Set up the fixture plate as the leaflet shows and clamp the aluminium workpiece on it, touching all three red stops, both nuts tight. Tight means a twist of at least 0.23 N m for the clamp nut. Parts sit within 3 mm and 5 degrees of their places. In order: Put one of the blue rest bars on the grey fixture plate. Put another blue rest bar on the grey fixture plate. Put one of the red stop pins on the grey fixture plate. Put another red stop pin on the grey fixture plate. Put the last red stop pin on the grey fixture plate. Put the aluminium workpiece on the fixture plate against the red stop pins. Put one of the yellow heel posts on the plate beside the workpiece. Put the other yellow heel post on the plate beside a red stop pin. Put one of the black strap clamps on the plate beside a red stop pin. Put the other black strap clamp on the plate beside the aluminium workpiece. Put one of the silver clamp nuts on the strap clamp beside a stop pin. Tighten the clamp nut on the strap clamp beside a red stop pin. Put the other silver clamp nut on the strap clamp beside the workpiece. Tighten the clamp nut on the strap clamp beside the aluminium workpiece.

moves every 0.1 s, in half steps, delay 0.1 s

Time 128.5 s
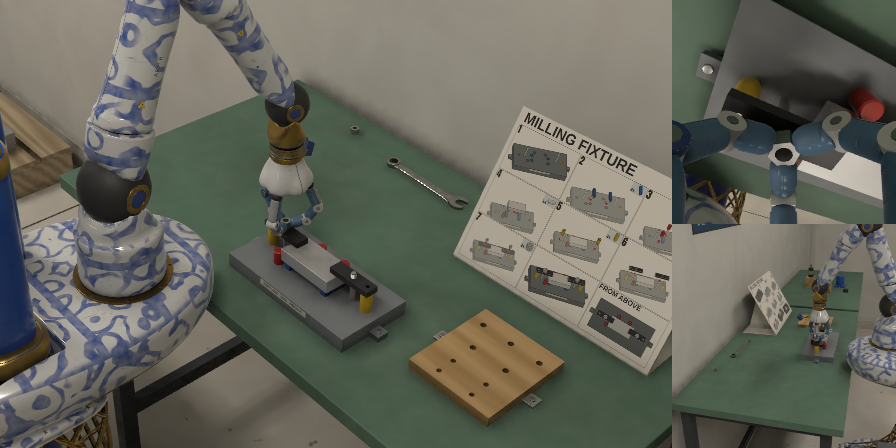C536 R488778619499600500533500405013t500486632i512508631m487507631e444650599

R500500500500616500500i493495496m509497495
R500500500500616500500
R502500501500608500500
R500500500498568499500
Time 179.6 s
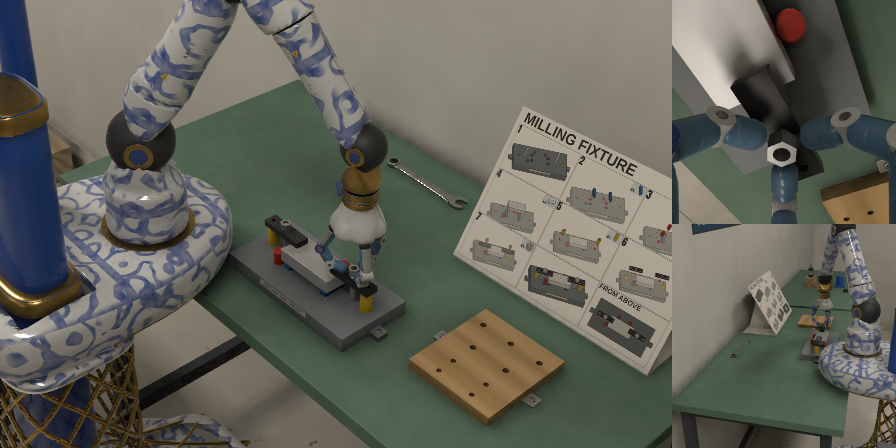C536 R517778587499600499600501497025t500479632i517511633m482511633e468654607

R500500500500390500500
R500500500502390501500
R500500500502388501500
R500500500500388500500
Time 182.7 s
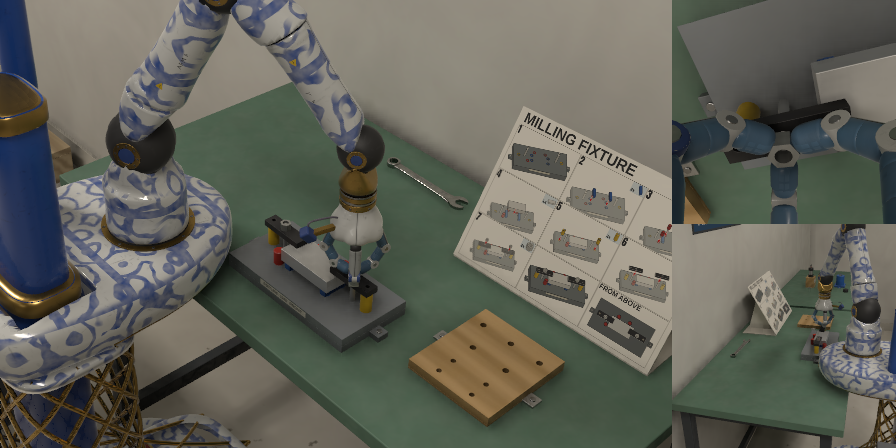C536 R517778586500600500535500594013t500485631i512507632m488507632e466653599

R500498500502618501500m506496495
R500500500502616501500i492496495
R500500500499616502500
R500498500499616502500
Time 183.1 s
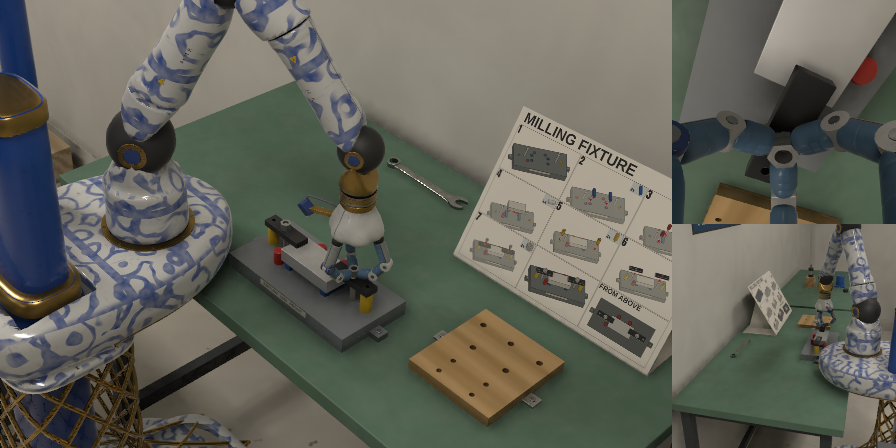C536 R517778586500600500595500533012t500485631i512507632m487507631e468654604

R500498500500616500500
R500498500500616500500
R500498500500616500500
R498498499500616500500
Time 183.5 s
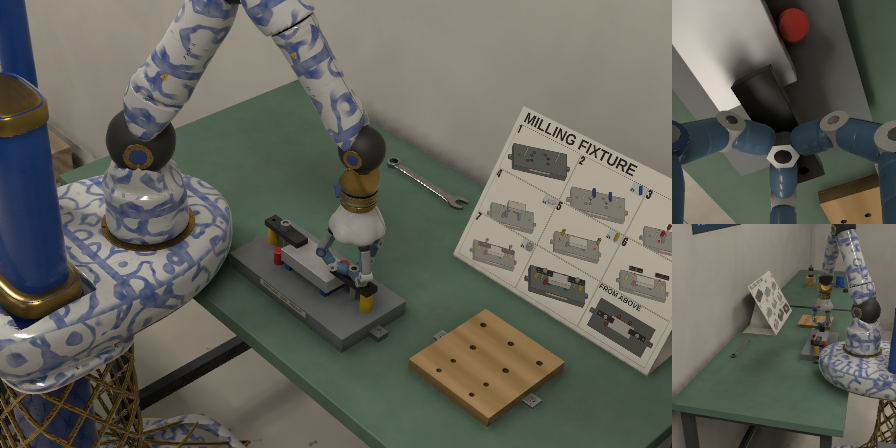C536 R517778586500600500590500457012t500485631i512507632m487507631e469654609

R498498499500614500500
R500498500500616500500
R500498500500618500500
R498500499500616500500
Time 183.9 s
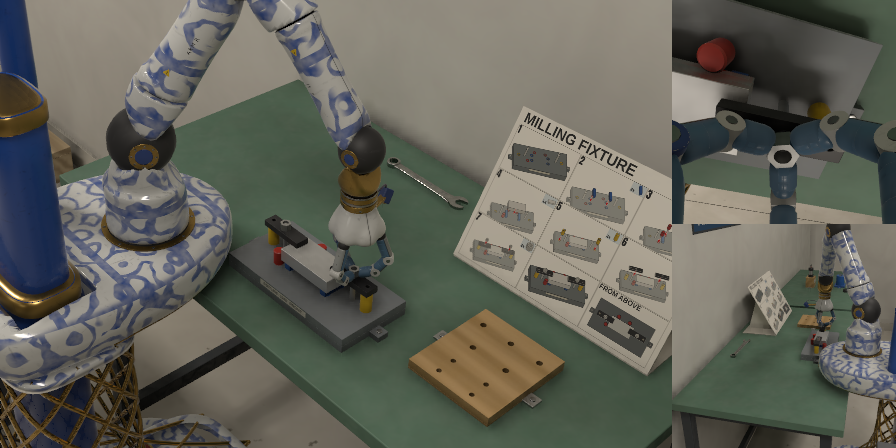C536 R517778586500600500515500401012t500485631i512507632m487507631e471655615

R500500500500616500500
R500498500499616502500
R499498502499618502500
R499500502498616499500
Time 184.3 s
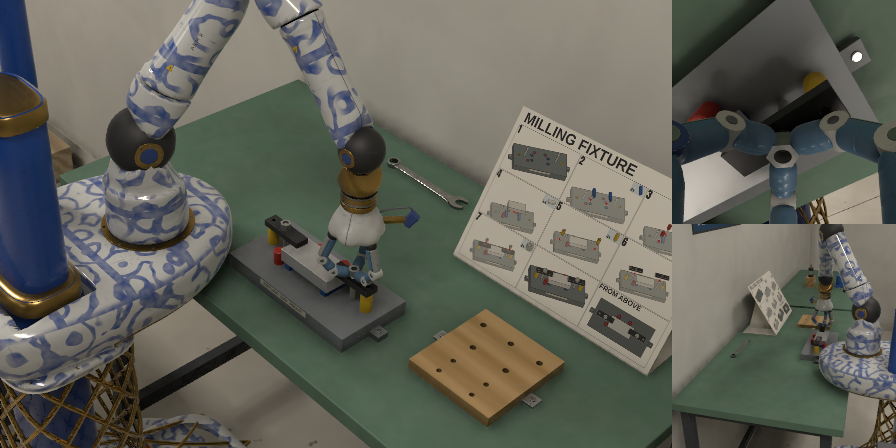C536 R517778586500600500433500426012t500485631i512507632m487507631e473658622

R500500500498616499500
R500500500500608500500
R500498500500566500500m507497496
R500498500500524500500
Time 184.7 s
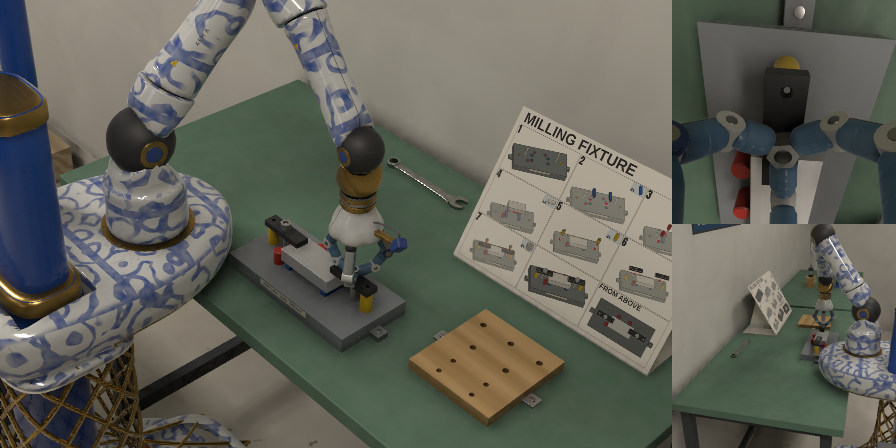C536 R517778586500600500402500479012t500485631i512507632m487507631e475661629

hold
Rt500502499i495498497m504498498
Ri496498497m503498498
R500498500500494500500t500501499i499499499m501499499
R500500500500486500500t500499500i501500500m500500499
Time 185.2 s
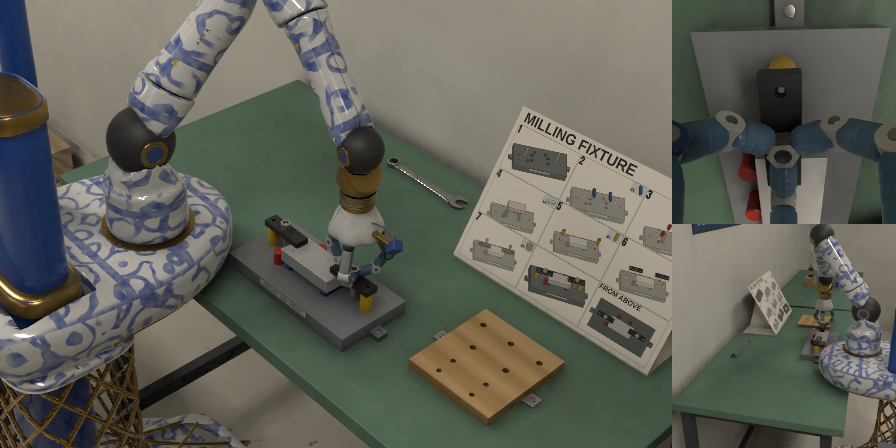C536 R517778586500600500402500479013t500485631i512507632m487507632e475661630

R500500500500472500500i501500500m499501500
R500500500500452500500t500498500i501501500m499501500
R500498500500424500500t500497500i502501500m498502500
R500498500500398500500t500497500i503501500m497502500
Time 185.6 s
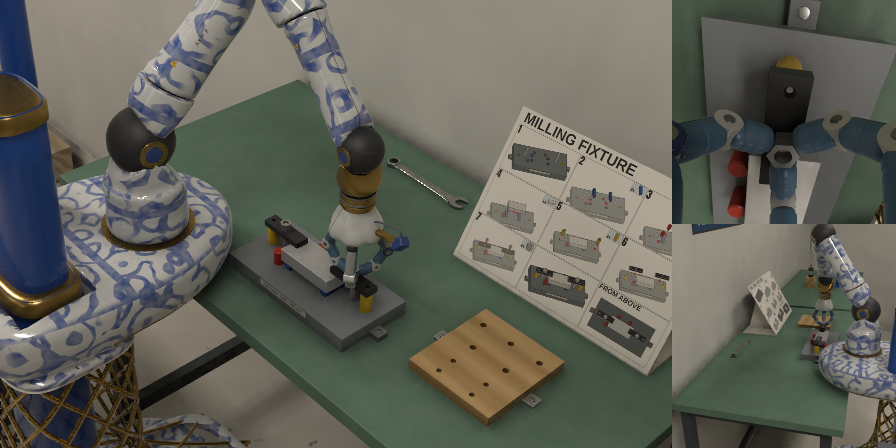C536 R517778586500600500416500445017t500483632i514508632m485508632e474659626

R502500501500388500500
R502500501500388500500m499500500
R500498500500388500500i502501500m499500500
R500498500500388500500t500499501m500501501
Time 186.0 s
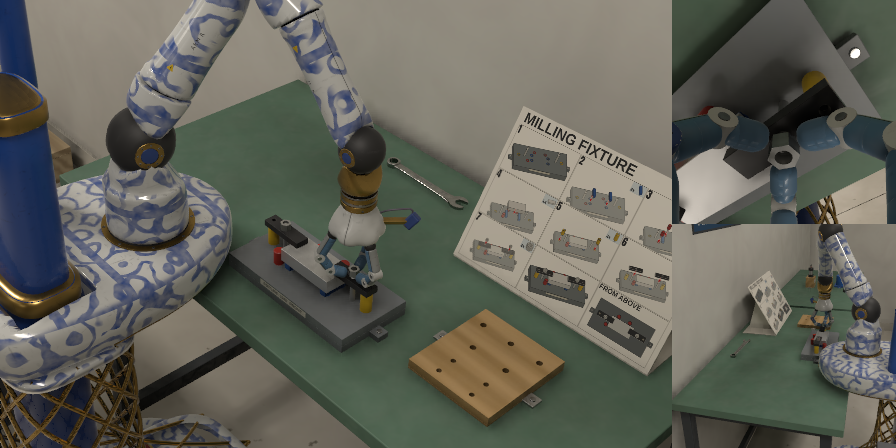C536 R517778586500600500486500401022t500481631i516509632m483509632e472656618

R500500500500386500500i501501500m499501501
R500500500500386500500
R500498500502388501500
R499500502502386501500
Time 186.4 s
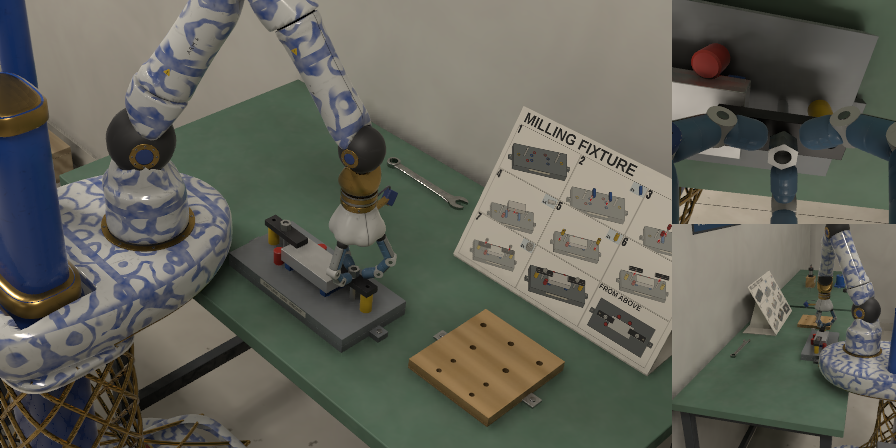C536 R517778586500600499557500418024t500480632i517510632m482510632e470655612

R500500500500388500500
R500498500500386500500
R500498500500386500500
R500500500500386500500
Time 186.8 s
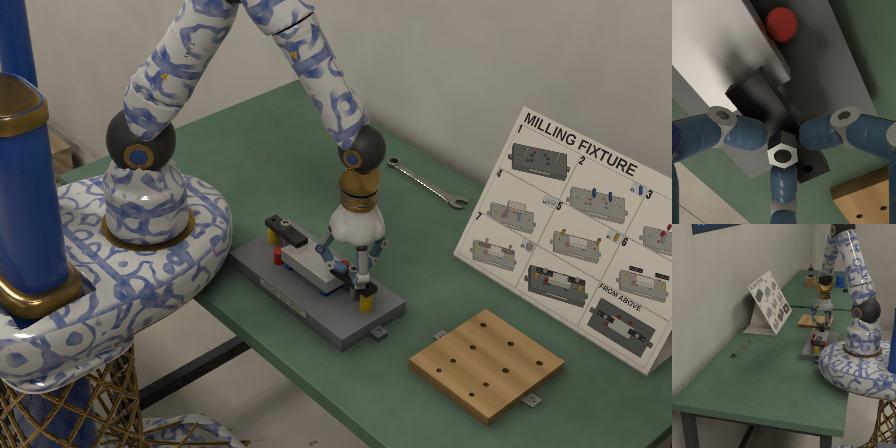C536 R517778586500600500599500489024t500480632i517510632m482510632e468654607

R500500500500386500500
R499500502502388501500
R500500500502388501500
R500500500500386500500
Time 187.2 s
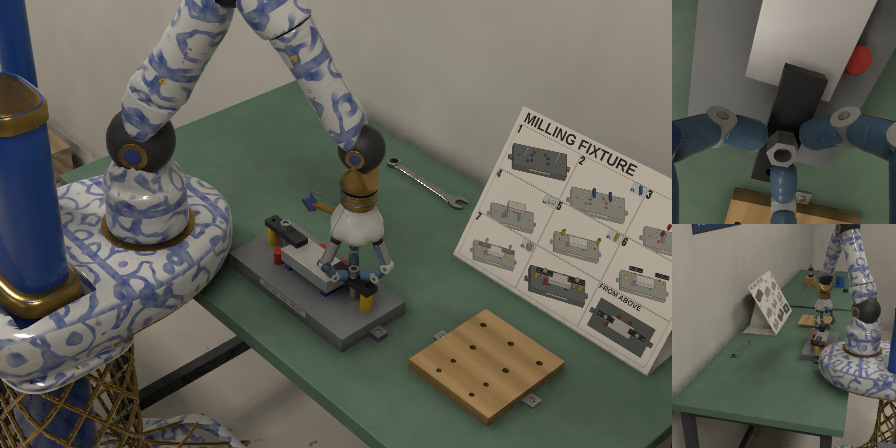C536 R517778587500600500573500568024t500480632i517510632m482510632e467654601

R500498500500388500500
R500498500500386500500
R500500500500388500500
R498500499500388500500
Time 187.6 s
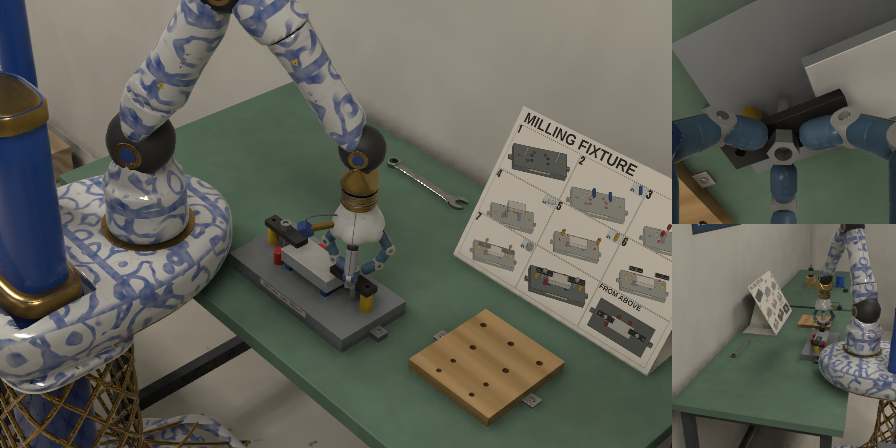C536 R517778586500600500486500599024t500480632i517510632m482510632e466654597

R500500500500388500500
R500500500500394500500
R500500500500434500500
R500500500501478498500
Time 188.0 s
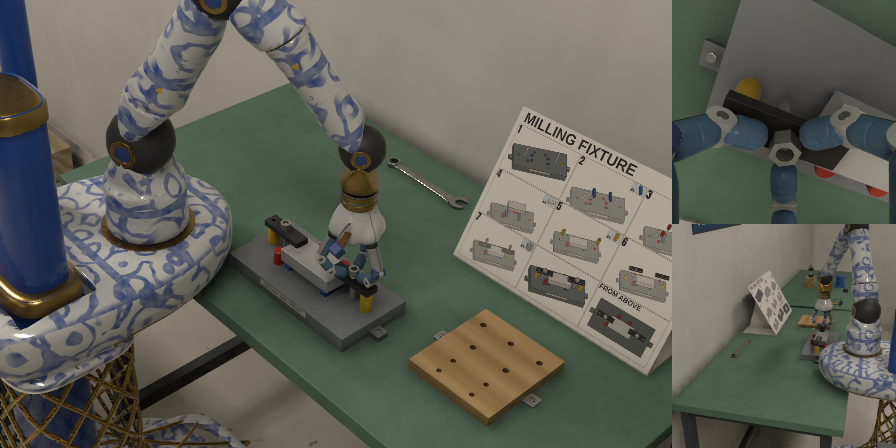C536 R517778586500600499427500569024t500480632i517510632m482510632e465654593

hold
R500498500500500500500
hold
R500500500
Rt500503500i498499500m502499500
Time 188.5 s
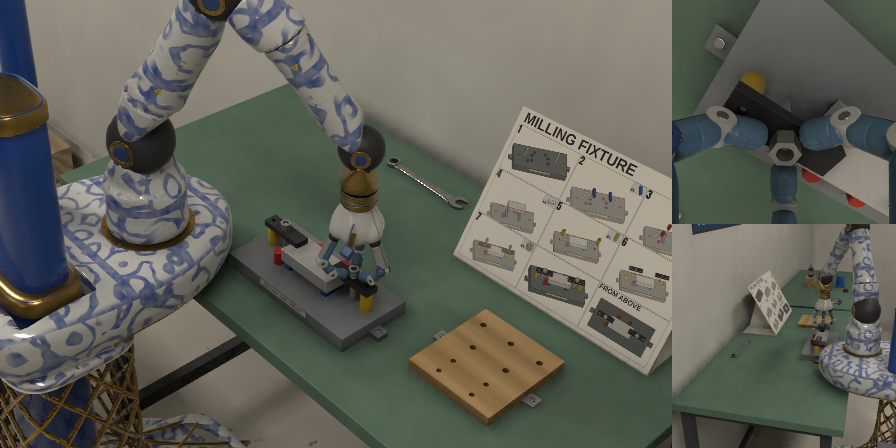C536 R517778586500600499424500566024t500480632i517510632m482510632e465654592

R499500502502504501500t500505500i496498500m504498500
R499500502502508501500t500505500i496498500m504498500
Rt500501500i499499500m502499500
R500500500500510500500t500501499i497499498m503499498
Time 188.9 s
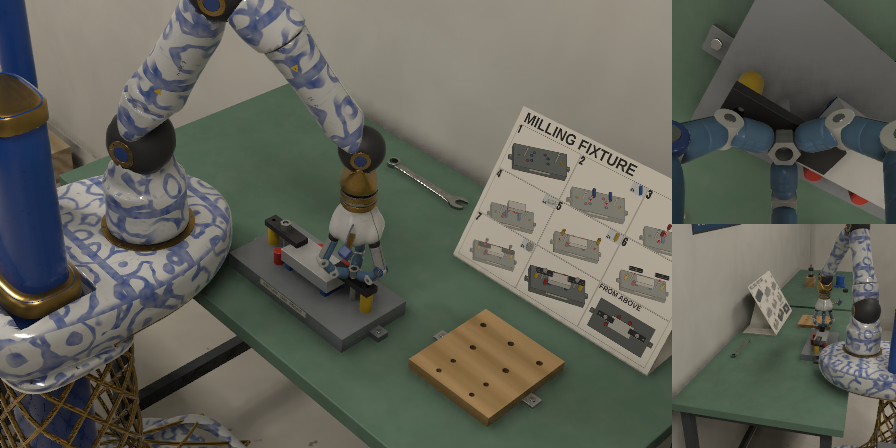C536 R517778587500600500427500569017t500484633i514508633m486508632e465654592

R500500500500550500500t500503497i495497496m505497496
R500500500500592500500t500502499i497498498m503498498
R499500502499612502500i497499498
R500498500499618502500t500502499i496499498m502499499
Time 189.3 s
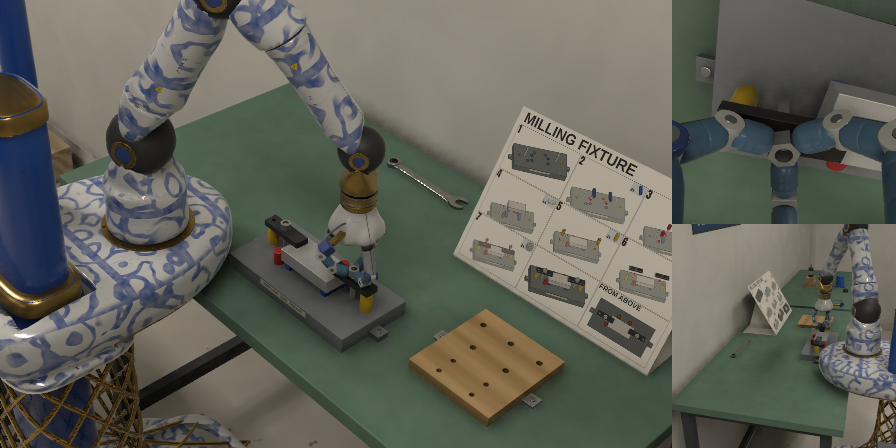C536 R517779587500600500487500599014t500484632i514507632m487507631e466654596

R500498500500618500500t500503498i495498497m503498498
R499500502500618500500t500504498i494498497m504497497
R500500500499618502500t500504497i494497496m505497496
R500500500499616502500t500505497i494497496m506497496
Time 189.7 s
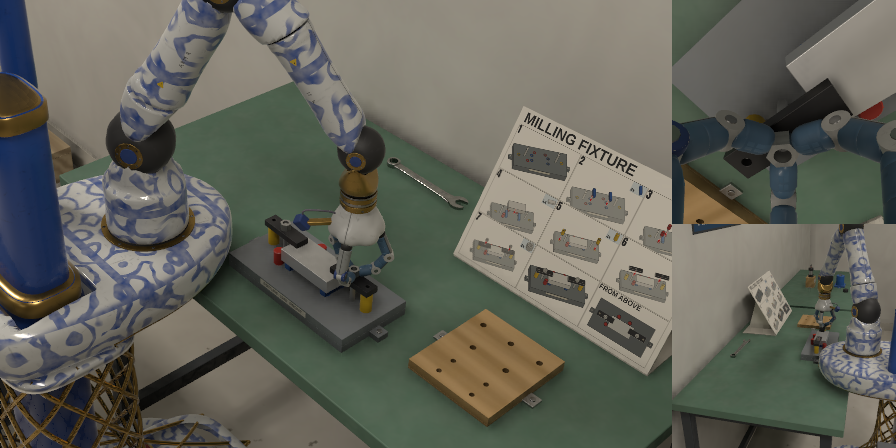C536 R517779586500600500569500573013t500485631i512507631m488507631e467654601

R499498502498618499500
R499498502500618500500
R500498500500618500500
R500500500499618502500
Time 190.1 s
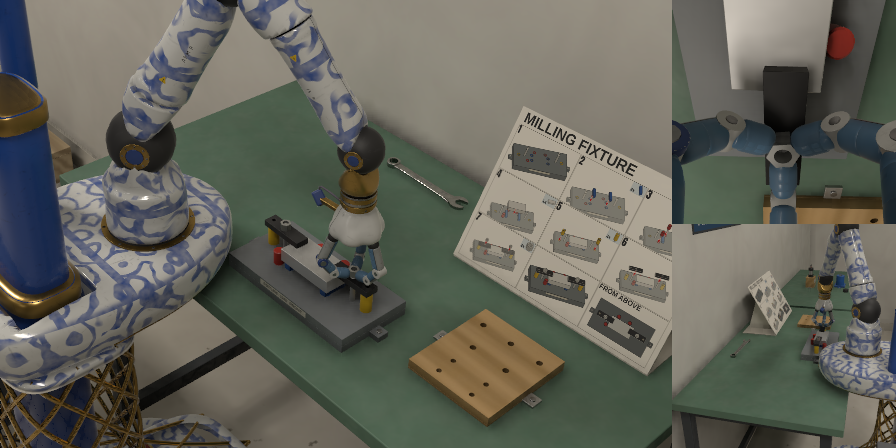C536 R517779586500600500600500503013t500485631i512507631m487507631e468654606

R499500502499616502500
R499500502500618500500
R499500502500618500500
R499498502500618500500
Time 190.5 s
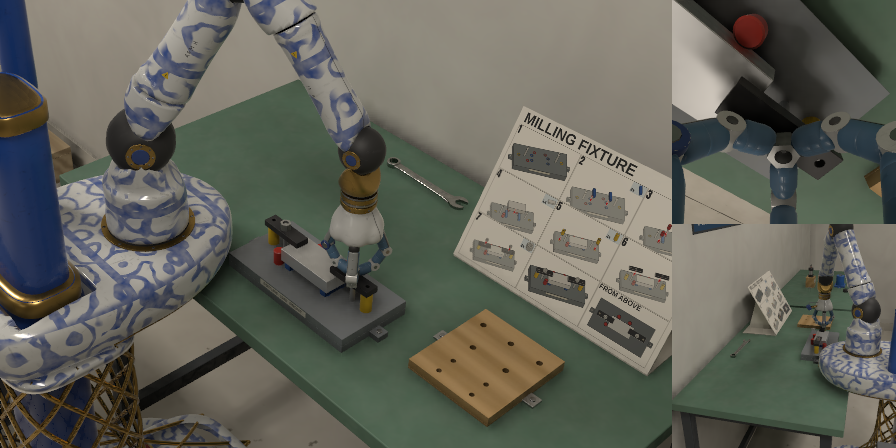C536 R517779586500600500566500425013t500486631i512508631m487507631e470655612

R499500502498618499500
R499500502497616501500
R499500502499616502500i495496497
R500500500500618500500t500503498i495495496m507496495
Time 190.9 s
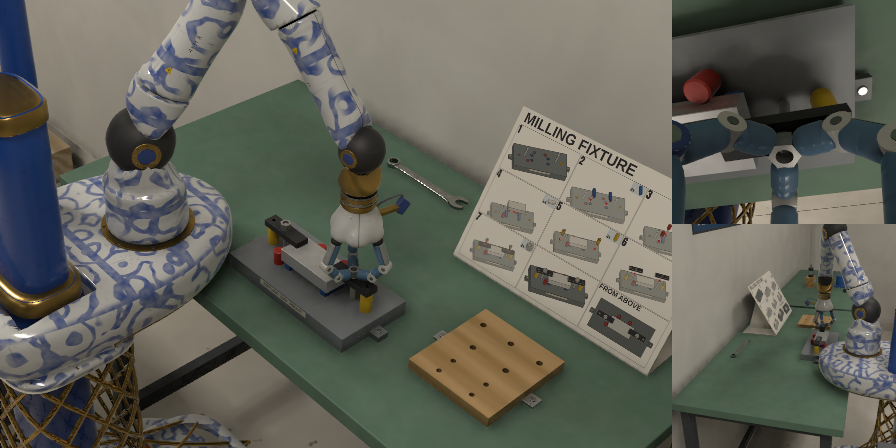C536 R517779586499600500483500401013t500486631i512508631m487508631e472657619

R500500500500618500500
R500500500500618500500
R502500501498616499500
R502500501497608501500
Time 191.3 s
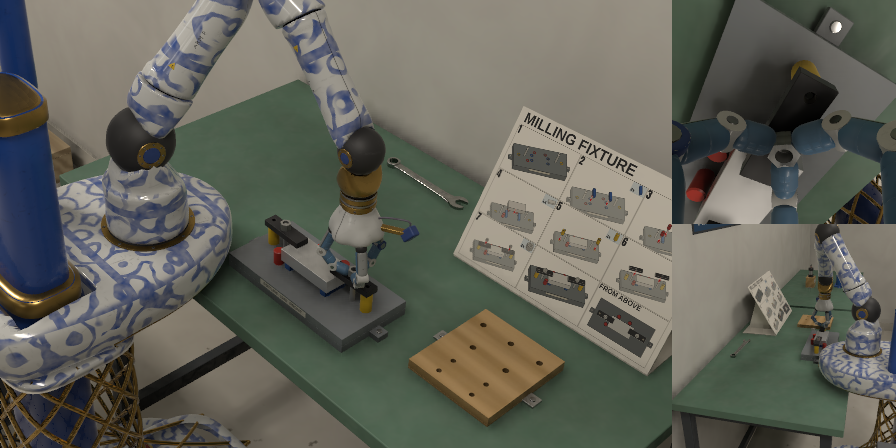C536 R517779586500600500413500452013t500486631i513507631m488507631e474660627

R502500501500568500500m506496496
R502500501500524500500
Ri494496496
hold
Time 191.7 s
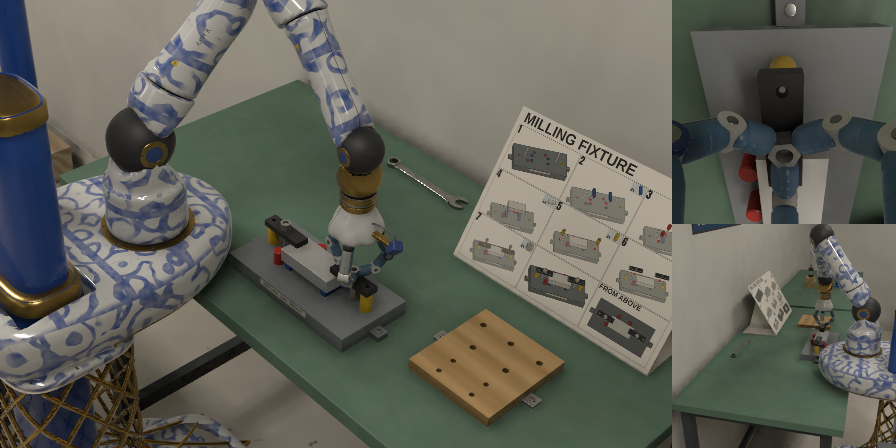C536 R517779587500600500402500480013t500486631i513507631m488508631e475661630

Rt500503498i495497497m504497496
R500498500500494500500t500501499i498499499m502499499
R500498500500486500500t500499500i501500500m499500500
R500500500500470500500t500498500i501500500m499501500
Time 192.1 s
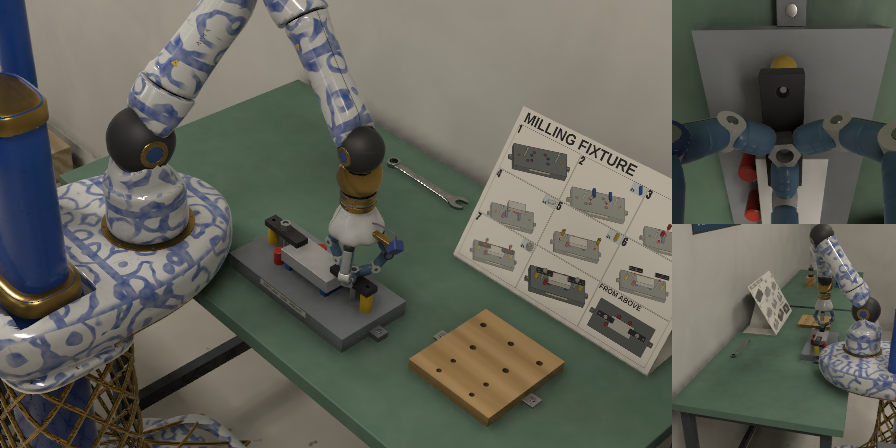C536 R517779587500600500404500473015t500485631i514508632m487508631e475661629

R500500500500452500500t500498500i502501500m498501500
R500500500500424500500t500497500i502501500m498502500
R500500500500398500500i503501500
R500498500500388500500
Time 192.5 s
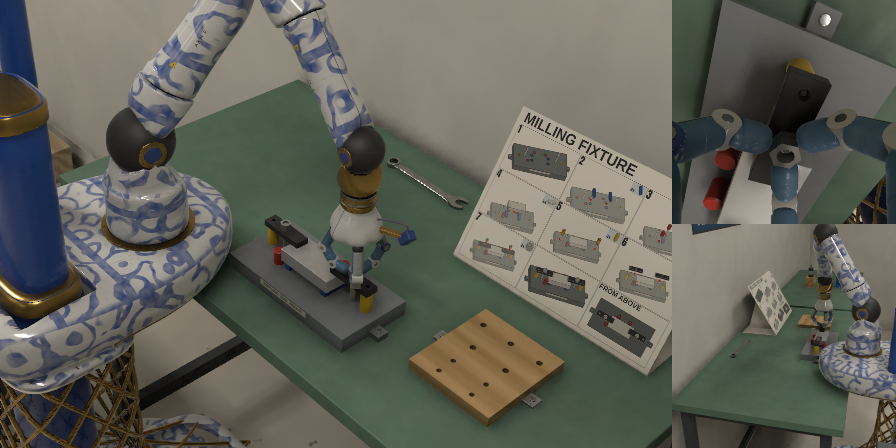C536 R517779587500600500438500422020t500482631i516509632m485510631e474658624

R500498500500386500500
R500500500500388500500t500499500m499500500
R500500500502388501500t500499501m498500501
R500498500502386501500t500498501i500501500
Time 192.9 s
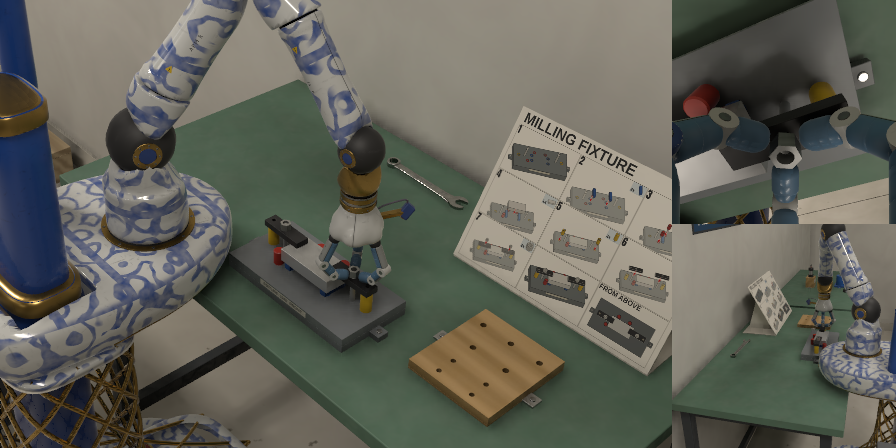C536 R517779587500600500518500402022t500481632i517509632m484510631e471656617

R500498500500386500500
R500500500500386500500i501501501
R500500500502386501500m499501501
R500500500502388501500
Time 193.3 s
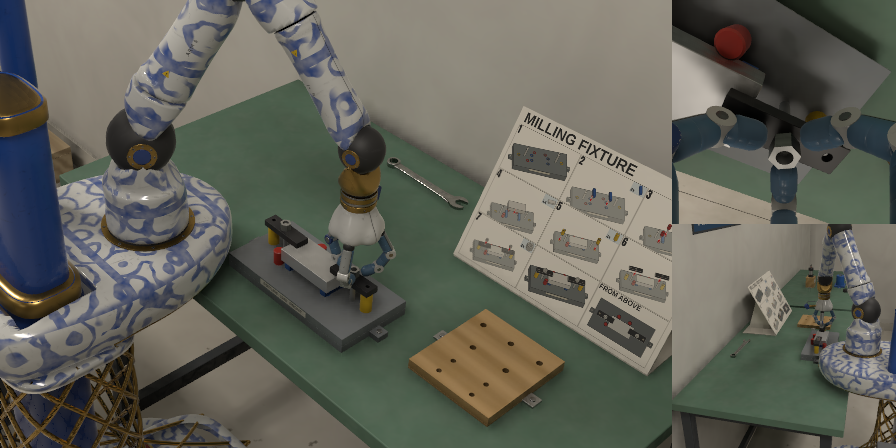C536 R517779587499600500586501449024t500479632i518510633m483510632e470655610

R500498500501386498500
R500498500501386498500
R500500500500388500500
R500500500500388500500
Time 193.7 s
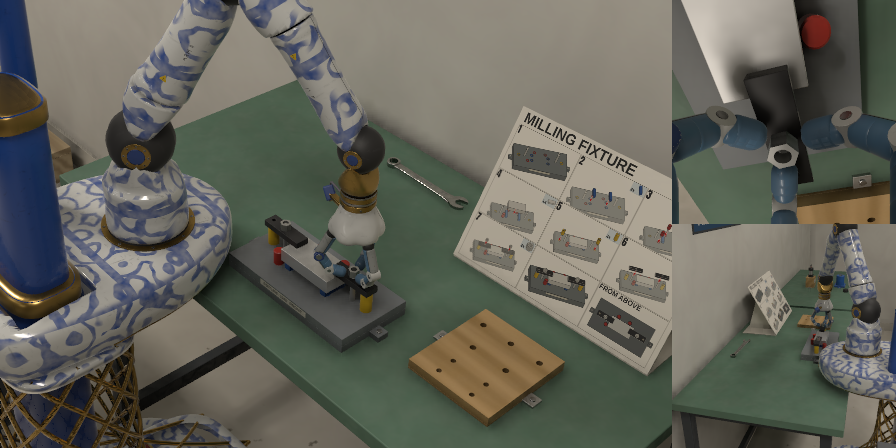C536 R517779587500600500595500530025t500479632i518510633m483510633e468654605

R500500500500388500500
R500500500500386500500
R500500500500386500500
R500498500500388500500
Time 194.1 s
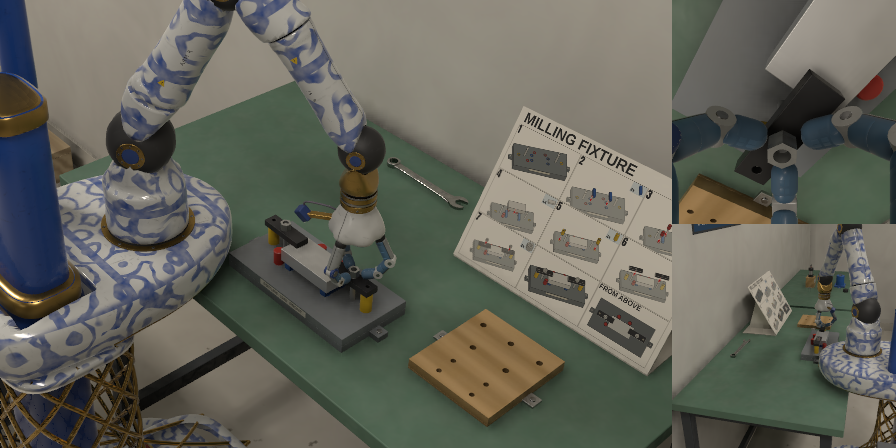C536 R517779587500600500549500587025t500479632i518510633m483510633e467654600

R500498500500388500500
R500500500500386500500
R500500500502388501500
R500500500502386501500
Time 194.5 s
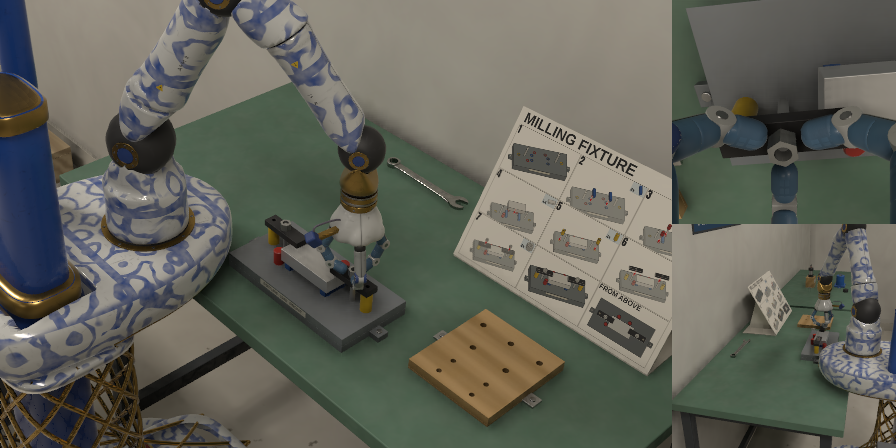C536 R517779587499600500456500590025t500479632i518510633m483510633e466654595

R500500500501394498500
R500500500501434498500
hold
R500500500500498500500
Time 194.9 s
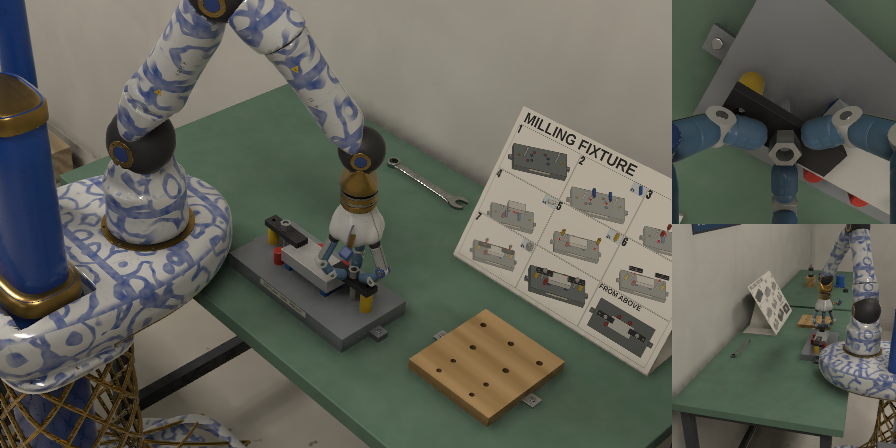C536 R517779587500600500425500566025t500479632i518510633m483510633e465654592

hold
Rt500503500i497498500m502498500
R498500499500504500500t500505500i496497500m504497500
R498500499500506500500i495497500m504497500
Rt500501501i498499500m502499500
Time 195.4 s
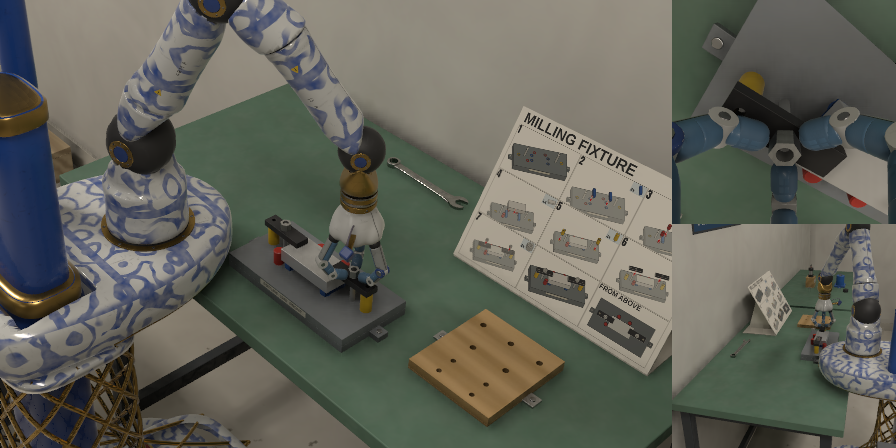C536 R517779586500600500426500567019t500483632i515509633m485509633e465654592

R500498500500508500500t500501499i497498498m503498498
R500500500500550500500t500503498i494497496m506497496
R499500502499594502500t500504497
R502500501499614502500
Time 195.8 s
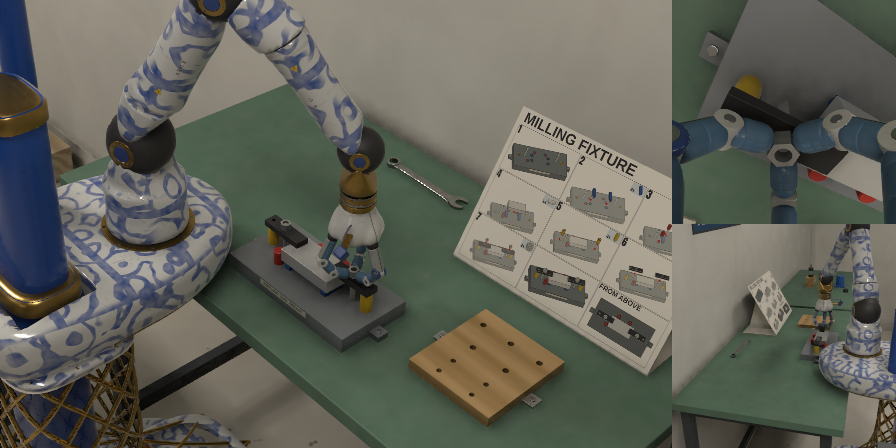C536 R517779586500600500446500584013t500484632i513507632m488507632e466654594

R500500500500616500500t500504497i494498496m505497496
R500498500500618500500i493497496m506496496
R500498500499620502500t500505497i493497495
R500498500499618502500m507496495
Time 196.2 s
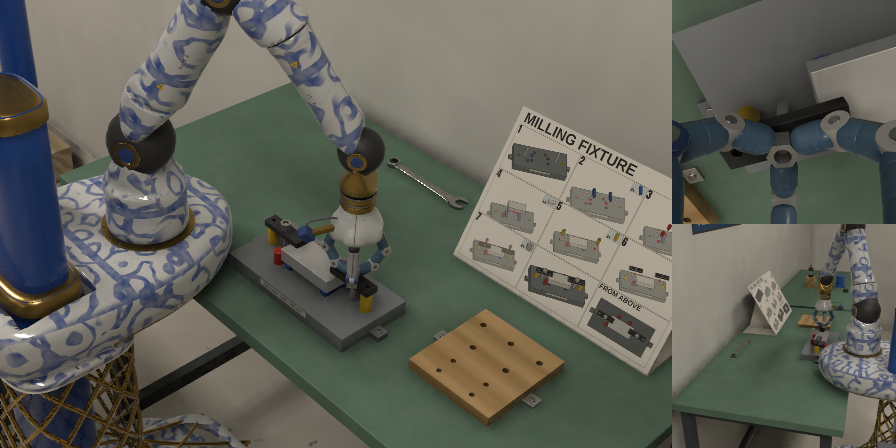C536 R517779586500600500531500595013t500485631i512507631m488507631e467654599

R500498500498618499500
R500498500498618499500
R500498500500618500500
R500498500500618500500
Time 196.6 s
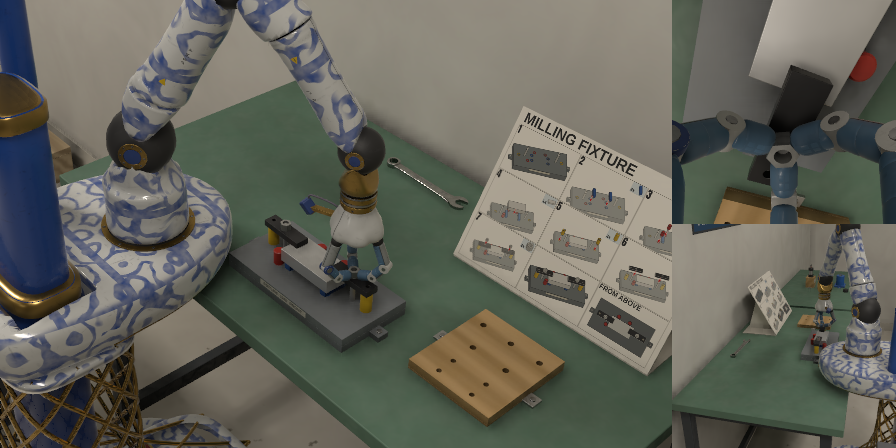C536 R517779586500600500593500536012t500485631i512507631m488507631e468654605

R500500500500616500500
R499500502500616500500
R499498502499620502500
R497498501499618502500
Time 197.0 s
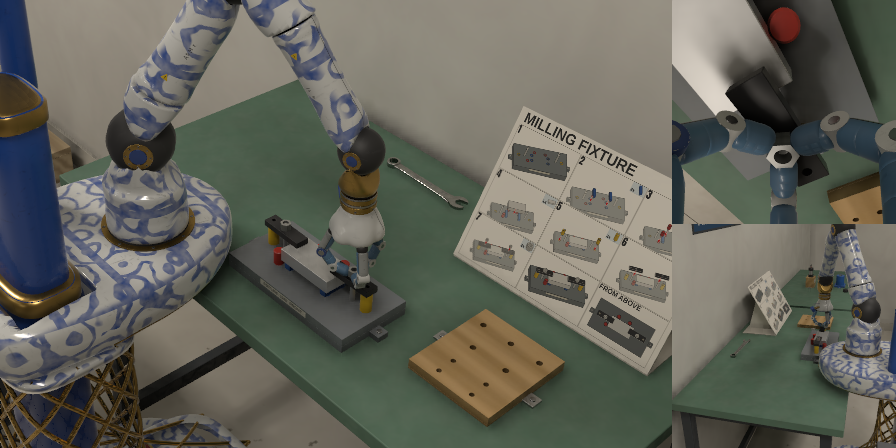C536 R517779586500600500587500450012t500485631i512507631m487507631e470655610

R500500500500616500500
R500500500500616500500
R499498502500616500500
R499498502498618499500
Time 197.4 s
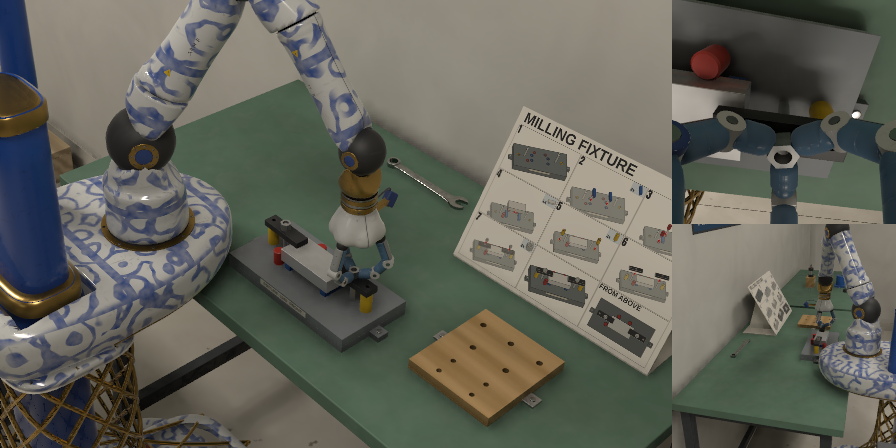C536 R517779586500600501506501400012t500485631i512507631m487507631e472656617

R499500502498620499500
R499500502500618500500t500504498m507495495
R500500500499616502500
R500500500499618502500
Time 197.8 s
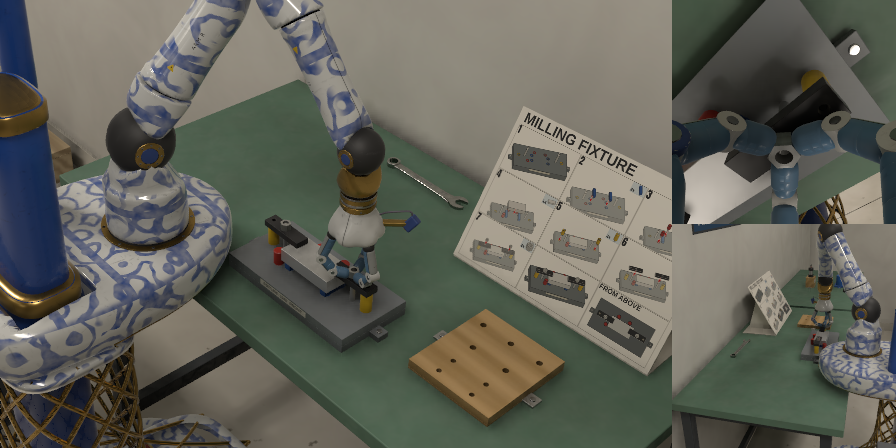C536 R517779586500600500433500425012t500486631i512507631m488507631e474659624

R499500502498610499500
R500498500498566499500
R500498500500524500500
hold
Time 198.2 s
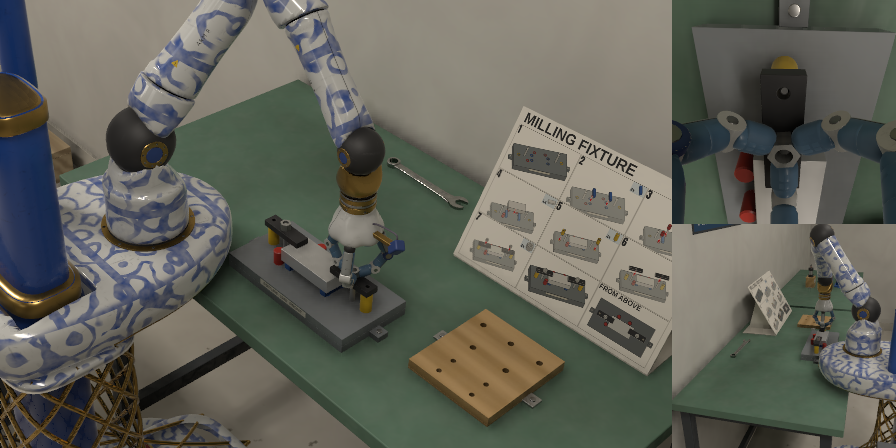C536 R517779586500600500402500479012t500486631i512507631m488507631e476661630

hold
R500500500500494500500t500502499i496498498m504498498
R500500500500488500500t500500499i499500500m501500500
R500498500500472500500t500499500i501500500m499501500
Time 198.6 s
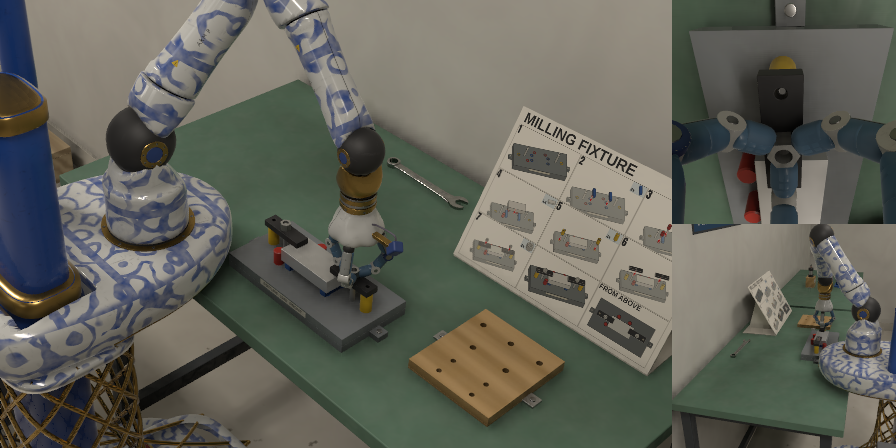C536 R517779586500600500403500476013t500485632i512508632m487507632e476661629

R500500500500452500500t500498500i502501500m498501500
R500500500500422500500t500498500i502501500
R500498500500398500500t500497500i503501500m498502500
R500498500500390500500t500497500m498502500
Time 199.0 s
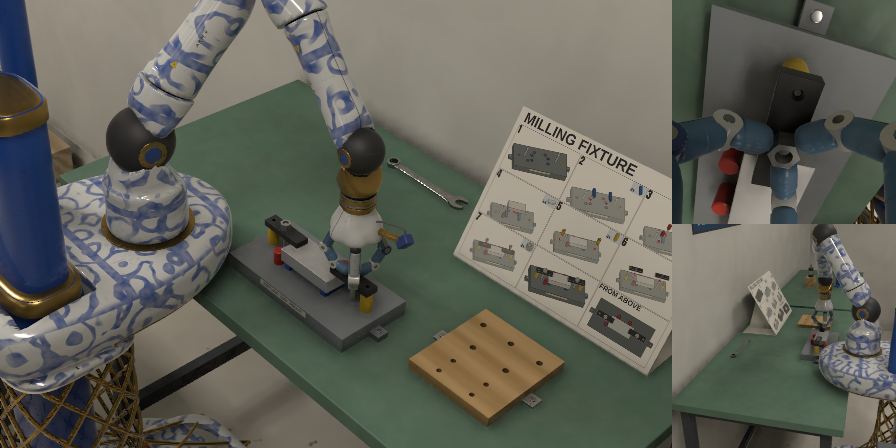C536 R517779586500600500423500436018t500483632i514509632m485508632e474659624

R500500500500388500500
R500500500500388500500i501501500
R500500500500388500500i501501500m499500500
R500498500502388501500t500499501m499500501
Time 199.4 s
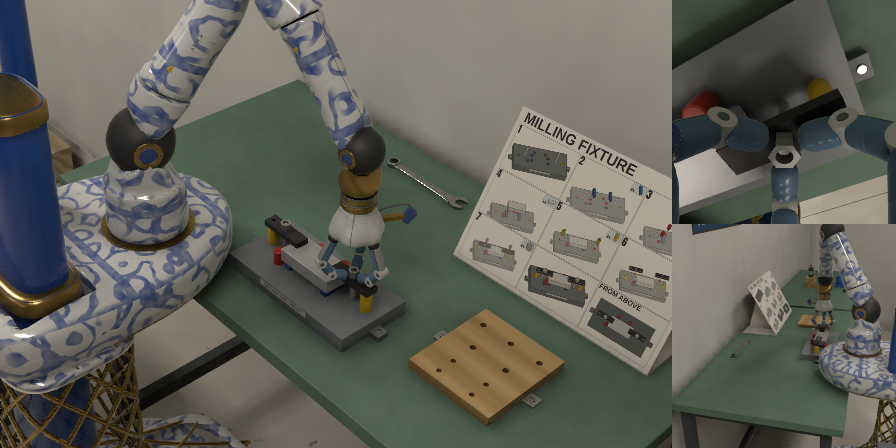C536 R517779586500600499497499400022t500480632i516510632m484510632e472656617

R500498500502388501500m499500501
R502498501501388498500i501500501
R500500500500386500500
R500500500500388500500
